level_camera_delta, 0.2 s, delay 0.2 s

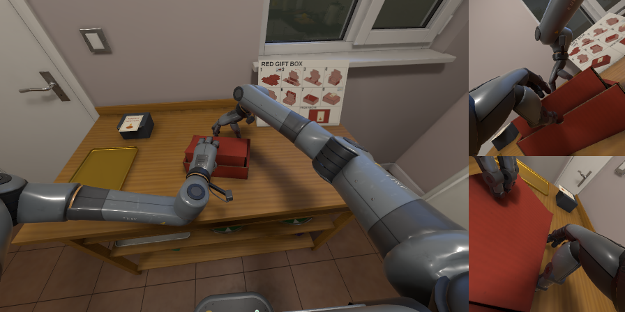R -29 499 571, -1 100 -3, -97 0 24, 90, tips 17 -6 123, 28 100 125, 6 100 125, -17 100 121. L -72 447 422, 5 71 70, -5 71 -71, 44, tips 17 -17 123, 26 -77 125, 6 -78 124, -15 -76 121. Base. Head -4 47. Camera 1403, 0 73 68, 100 0 0

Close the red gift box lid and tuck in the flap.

R500500500500500500500t502500500i500499500m500500500r500500500 L499501499494501501525t501518499i501491500m500493500r499491500 B500500500
